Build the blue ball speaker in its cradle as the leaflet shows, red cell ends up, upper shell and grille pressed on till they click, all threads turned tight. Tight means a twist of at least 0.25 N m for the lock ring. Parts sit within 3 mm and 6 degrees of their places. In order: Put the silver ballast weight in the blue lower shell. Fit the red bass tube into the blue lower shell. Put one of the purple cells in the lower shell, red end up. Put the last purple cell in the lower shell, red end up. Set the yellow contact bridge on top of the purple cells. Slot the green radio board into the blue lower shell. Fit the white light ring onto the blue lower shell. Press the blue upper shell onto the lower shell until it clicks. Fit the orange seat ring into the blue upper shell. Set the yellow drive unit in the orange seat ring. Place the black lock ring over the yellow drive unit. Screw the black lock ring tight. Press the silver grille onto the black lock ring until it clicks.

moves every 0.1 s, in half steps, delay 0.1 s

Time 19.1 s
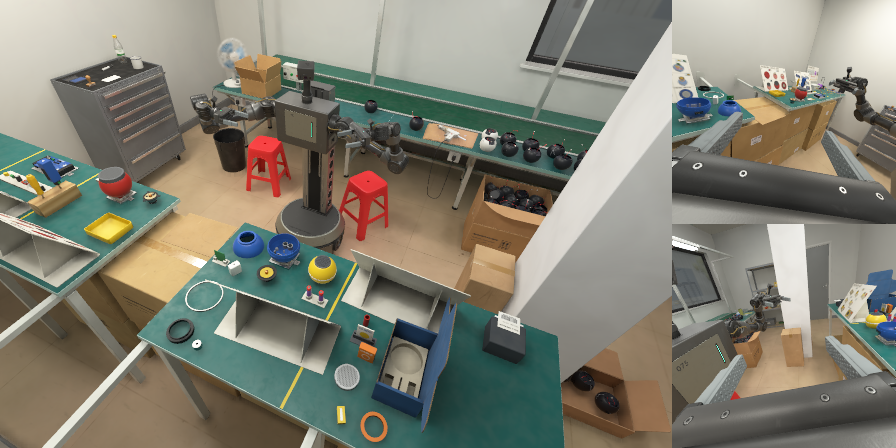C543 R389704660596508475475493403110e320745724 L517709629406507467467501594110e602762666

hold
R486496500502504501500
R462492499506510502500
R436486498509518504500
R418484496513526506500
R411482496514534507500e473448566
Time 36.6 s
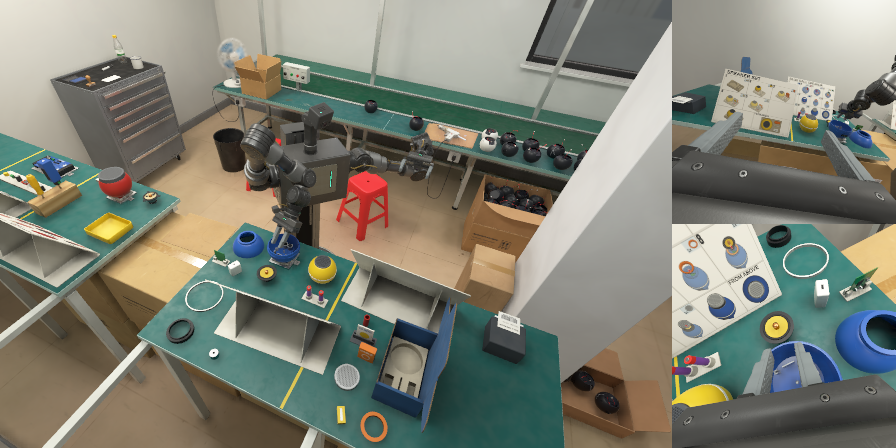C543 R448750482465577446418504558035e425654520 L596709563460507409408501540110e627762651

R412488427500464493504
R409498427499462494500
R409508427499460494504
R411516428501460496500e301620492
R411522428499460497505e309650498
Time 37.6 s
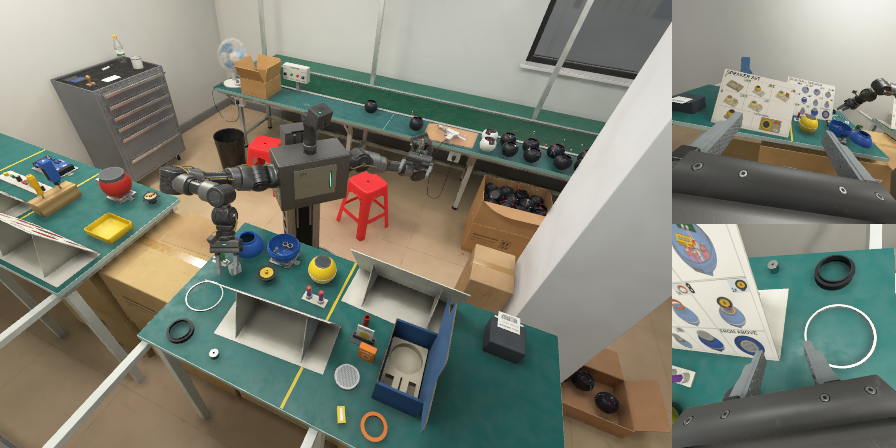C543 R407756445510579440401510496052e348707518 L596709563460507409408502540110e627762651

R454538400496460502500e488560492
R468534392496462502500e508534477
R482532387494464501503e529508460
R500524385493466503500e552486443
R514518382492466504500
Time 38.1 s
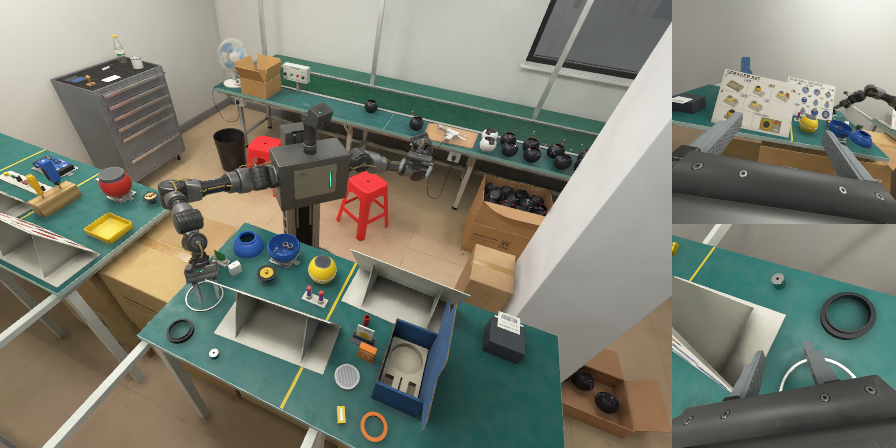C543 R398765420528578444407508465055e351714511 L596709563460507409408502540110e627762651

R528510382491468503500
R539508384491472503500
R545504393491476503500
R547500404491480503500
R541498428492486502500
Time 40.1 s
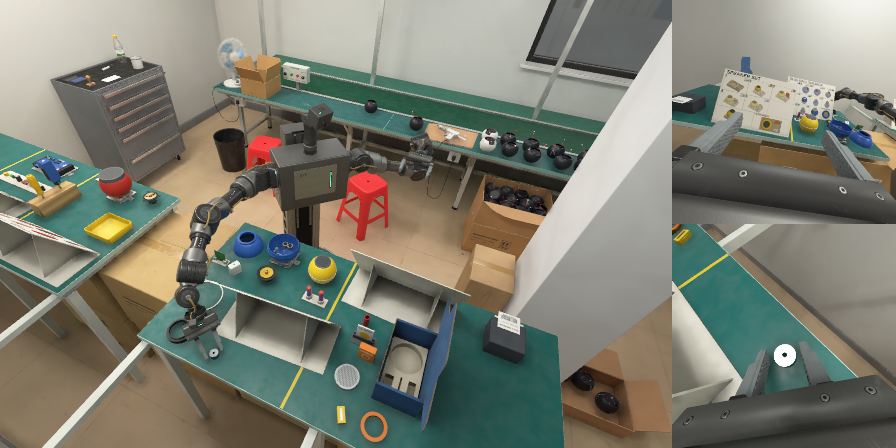C543 R412779383540574447420500440042e387721485 L596709563460507409408501540110e627762651

R500500500
hold
R500500500500500500460
R500500500500500500460
R500500500500500500463
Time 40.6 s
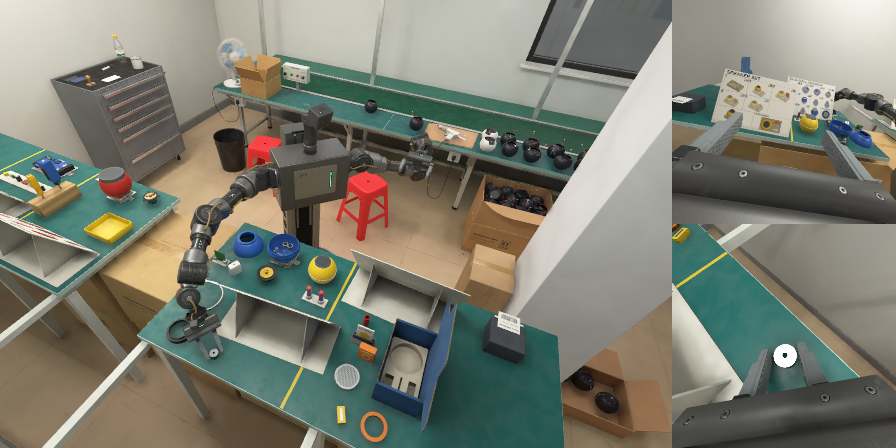C543 R412779383540574447420500440029e387721485 L596709563460507409408501540110e627762651

R500500500
R500488500
R500468500
R497444505
R492432516503502499500
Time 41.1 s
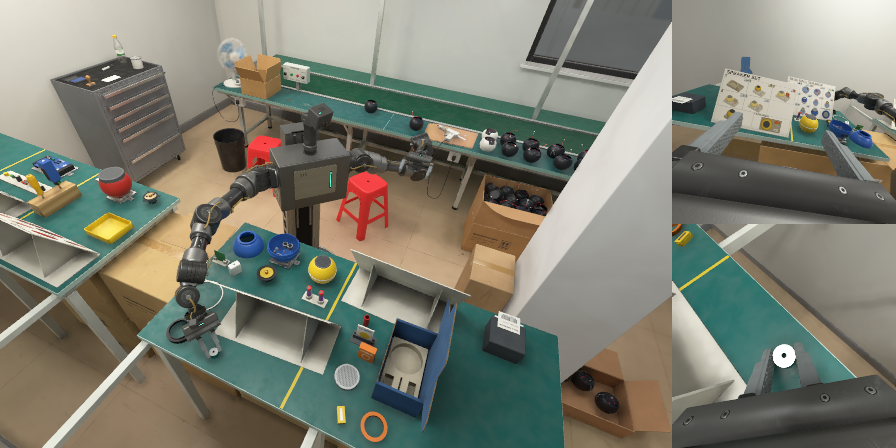C543 R412774383540574447420500440029e387718486 L596709563460507409408501540110e627762651

R479440542508504498500
R466458576513510494500
R456474603516514494500
R456480617516518494500e381478582
R466478619514520493500e393490580
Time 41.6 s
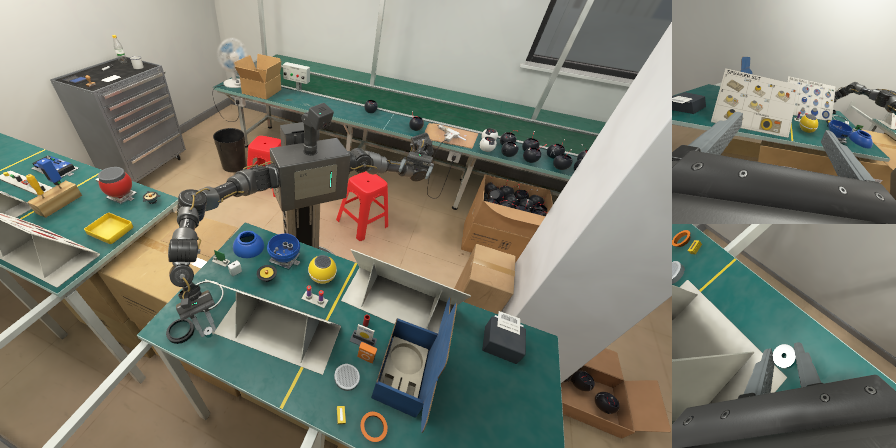C543 R404764401538578450415508448029e368709498 L595709563460507409409502540110e627762651

R481476619513524494500e406500579
R492474620512528493500e420510574
R505470619511530495500
R520466614509532494500
R538464609508534496500
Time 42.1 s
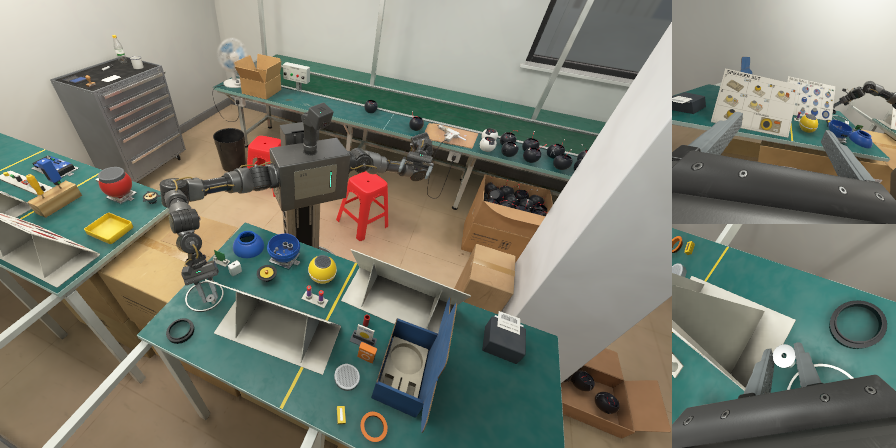C543 R402757429530580449406516470029e349711515 L596709563460507409408502540110e627762651

R554464599505536496500
R569464592504538498500
R577468583503540499500e543424483
R585470578502540501500e569390476
R588474573501542503500e595364477
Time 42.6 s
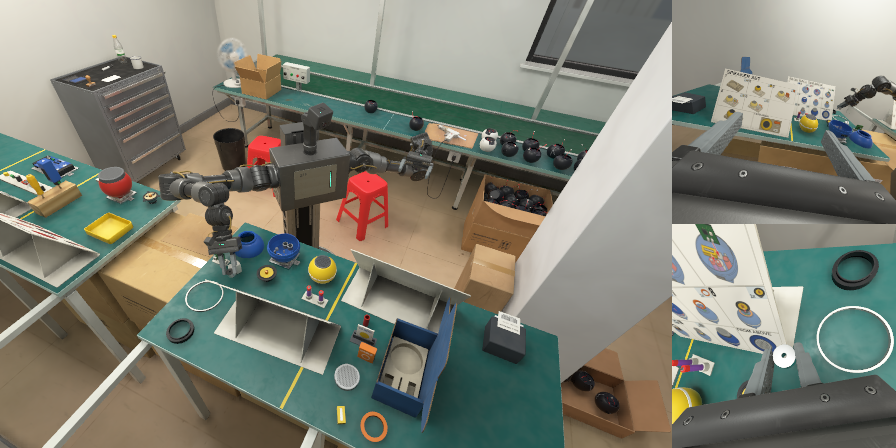C543 R420749453512581442402518504029e354699515 L596709563460507409408502540110e627762651

R592478571499542504500e629350480
R594484572498542506500e661344490
R593490574498540506500e686350506
R590498577499540509500e703374513
R585506581499540512500e710406520
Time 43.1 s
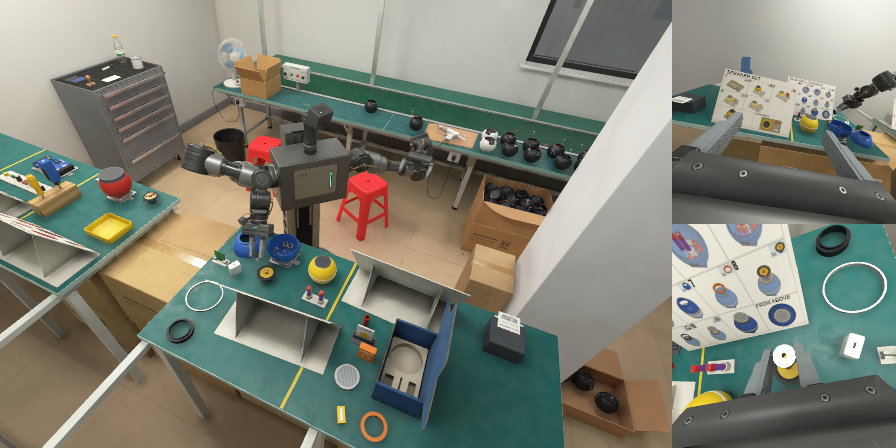C543 R440746469490580441407514534029e393664514 L596709563460507409408501540110e627762651

R579518584499540512500e712432536
R571530588499540512500e706456544
R556544585500536514500e687486533
R539560579502532516500e663518512
R523564559503526514500e626534498
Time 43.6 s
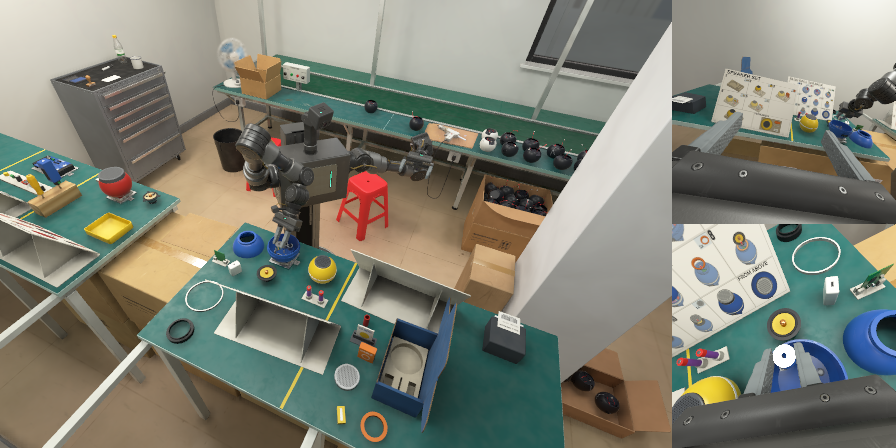C543 R455754489463576447421504561029e441655521 L596709564460507409408501540110e627762651

R509554533503518509500
R503534514501510506500
R499514504
hold
hold
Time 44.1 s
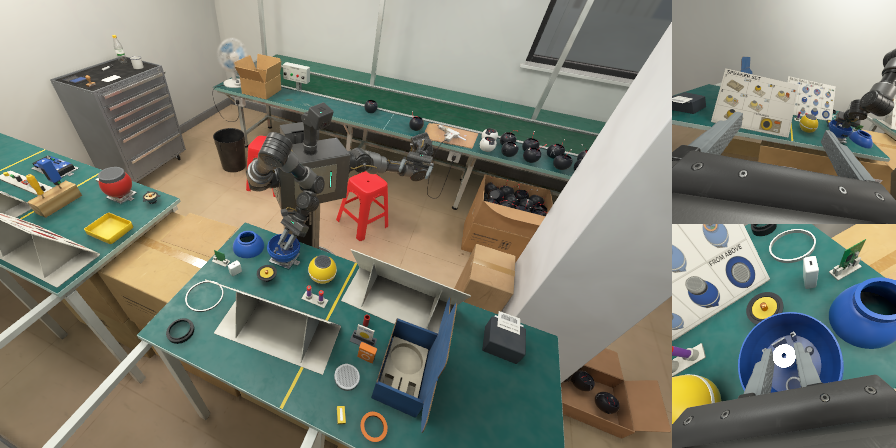C543 R456762493455574451427500568029e452661520 L596709563460507409408501540110e627762651

hold
R499506502
R499510504
R498512506
R501510506
R499508504
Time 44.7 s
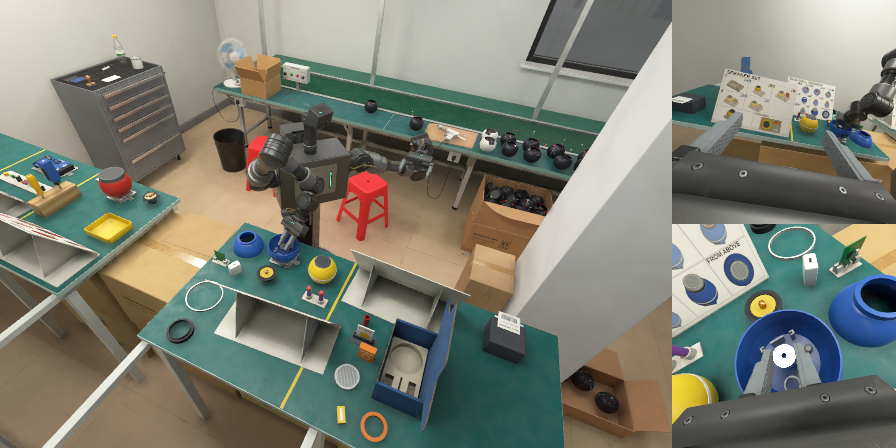C543 R456763494455574451426500568029e454662519 L596709563460507409408501540110e627762651

R499508502
R500508500
R500510500
R500510500
R500508500
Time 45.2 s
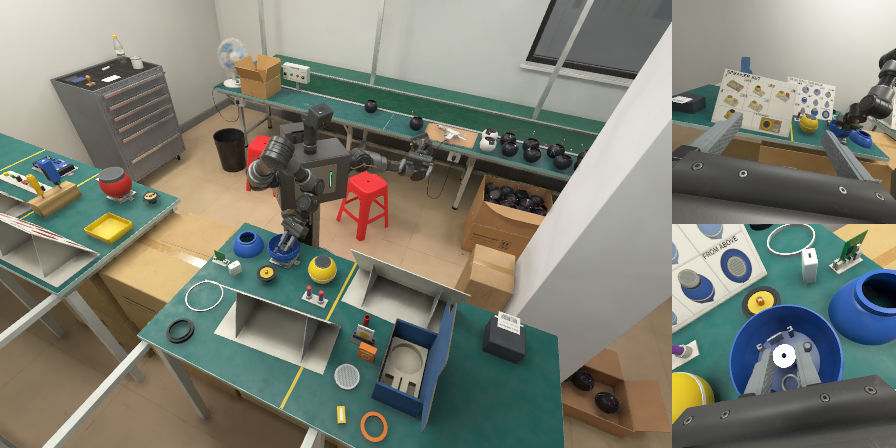C543 R457766494455574451426500568029e455664518 L596709563460507409408501540110e627762651

hold
hold
hold
R499504502
R499510502
R498514499
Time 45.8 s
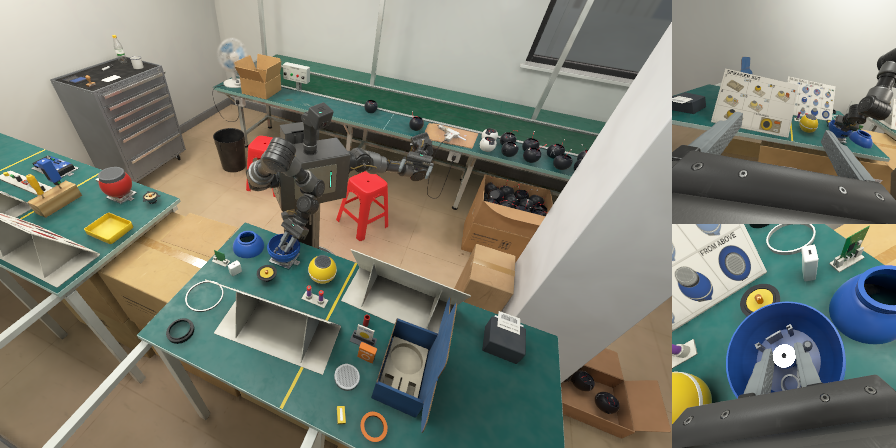C543 R456768495455574451426500568029e456665517 L596709563460507409408501540110e627762651

R498512499500500500510
R500508500500500500508
hold
hold
R500496500
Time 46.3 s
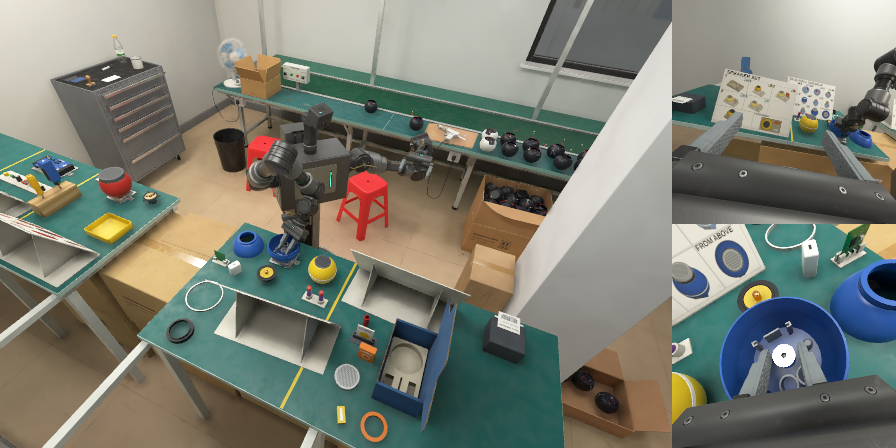C543 R456769495455574451426500568037e457666516 L596709563460507409408501540110e627762651

R500484500
R498464499
R498440499e461454534
R502426497e453448541
R518428481498492499500e462456539
